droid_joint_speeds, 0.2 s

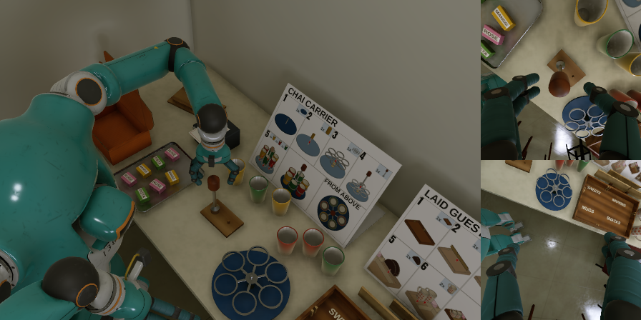R joints 0 121 34 141 -63 57 -96, 306 -206 1108, 33 26 -91, 90 -38 22, 126, tips 0 -75 146, 12 74 147, -12 74 147. L joints 50 71 -42 131 -100 95 68, 332 252 906, -1 0 -100, 100 2 -1, 69, tips 0 45 146, 12 -41 147, -12 -41 147. Torso joints 482. Base. Camera 476 -507 1894, -6 64 -76, 99 11 1

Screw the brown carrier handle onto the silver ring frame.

[0.00, 0.00, 0.00, 0.00, 0.00, 0.00, 0.00, 0.00, 0.000, 0.000, 0.000, 0.000, 0.000, 0.000, 0.000, 0.000, 0.000, -0.07, -0.04, -0.06, -0.04, -0.12, -0.06, -0.03, 0.57, 0.000, -0.022, 0.000, 0.000, 0.016, 0.000, 0.000, 0.016, 0.000, 0.000, 0.000, 0.000, 0.00]
